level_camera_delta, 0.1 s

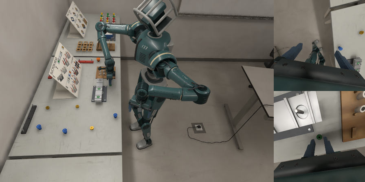R -154 1078 1129, 0 100 0, -6 0 100, 29. L 80 880 660, 0 100 0, -94 0 35, 110. Base. Camera 1970, 5 72 69, 100 -7 0

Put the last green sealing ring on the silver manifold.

R499518500499499500500
